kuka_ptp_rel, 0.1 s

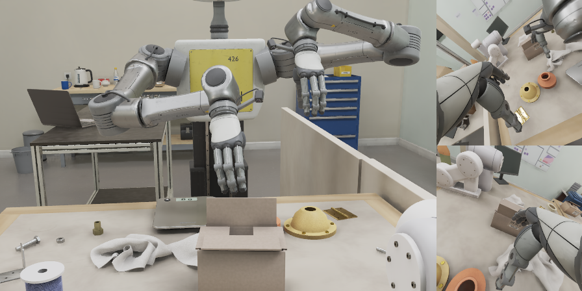R joints 67 29 -59 95 36 -85 87, 744 -7 162, 5 20 -98, 98 -20 1, 104, tips 7 -25 126, 25 129 125, 7 128 125, -11 129 121. L joints 76 69 -47 124 -109 92 -111, 526 185 287, 0 0 -100, -100 0 0, 104, tips 9 10 133, 25 -112 135, 6 -113 135, -11 -113 131. Torso joints 825. Camera 1698 -123 455, -97 7 -22, 7 100 -2

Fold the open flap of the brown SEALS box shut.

R: PTP_REL {A1 0.96, A2 0.06, A3 -0.97, A4 -2.13, A5 0.87, A6 1.84, A7 -0.36}
L: PTP_REL {A1 0.17, A2 0.01, A3 0.07, A4 -0.11, A5 0.18, A6 0.10, A7 -0.09}
SET_torso({t1 -1.7})
